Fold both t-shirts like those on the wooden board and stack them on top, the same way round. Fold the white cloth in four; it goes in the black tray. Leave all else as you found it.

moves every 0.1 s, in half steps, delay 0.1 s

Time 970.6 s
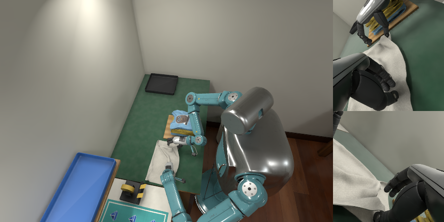C551 R495793401457589514414455524044t515517624i521576625m504576625e534738457 L490797354501600500508500400008t516463622i521440624m504439624e514732265

R496500518507504496500 Lt499503501i500499500
R496502518508504497500 Lt499504501
R497502517508504497500 Li500499501
R497500517510504496500 Lt500502501i500499501m500500501
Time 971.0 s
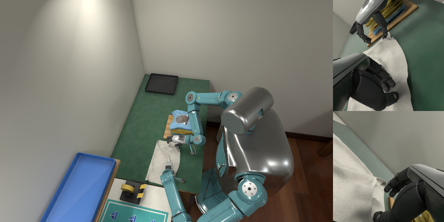C551 R494793405460589520414456524044t515517624i521576625m504576625e534738458 L490797354501600500508500400010t515465623i521440624m504439624e514732265

R497500520508504494500 Lt500502501
R497500520507504496500e496490504
R497500517508502497500
R497502514508502497500
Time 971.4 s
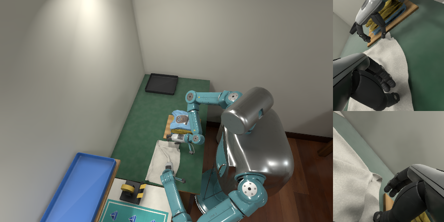C551 R494793409463589527413457524044t515517624i521576625m504576625e534736459 L490797354501600500508500400012t515467624i521440625m504439625e514732265

R499502513506502497500
R499500510
R499498504501500499500
hold
